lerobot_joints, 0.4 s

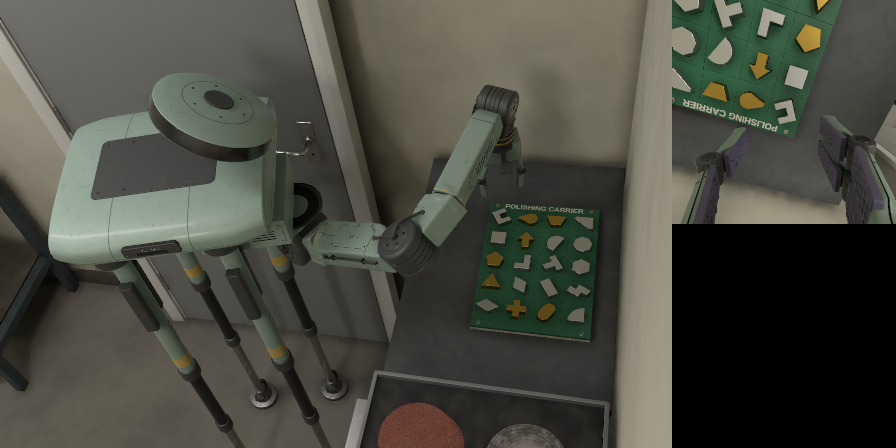R joints 46 115 -74 97 -62 101 146, 689 73 159, 0 0 -100, -100 -3 0, 70. Torso joints 599. Base. Camera 557 -1157 1578, -14 63 -76, 98 -2 -19
{"j1.pos": 45.6, "j2.pos": 115.4, "j3.pos": -74.3, "j4.pos": 97.0, "j5.pos": -62.4, "j6.pos": 101.0, "j7.pos": 146.0, "grip.pos": 58, "t1.pos": 599.4, "forward.pos": 0.0, "left.pos": 0.0, "turn_left.pos": 0.0}

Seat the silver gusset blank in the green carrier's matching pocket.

{"done": true}
